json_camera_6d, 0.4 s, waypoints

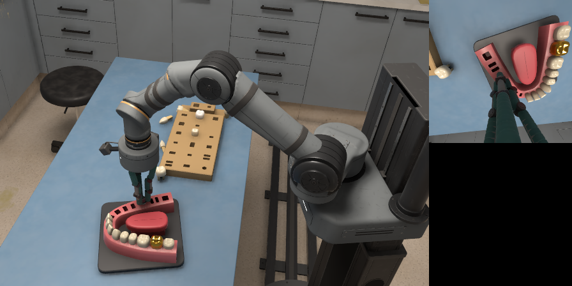R -198 148 1274, -5 76 64, 55 56 -62, 14. Base. Camera 1869, 5 -77 -64
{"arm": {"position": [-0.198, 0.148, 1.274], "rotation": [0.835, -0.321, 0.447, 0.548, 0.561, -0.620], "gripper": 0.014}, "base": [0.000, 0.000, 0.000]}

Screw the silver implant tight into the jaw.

{"arm": {"position": [-0.199, 0.147, 1.274], "rotation": [0.982, 0.156, -0.104, -0.180, 0.629, -0.756], "gripper": 0.000}, "base": [0.000, 0.000, 0.000]}
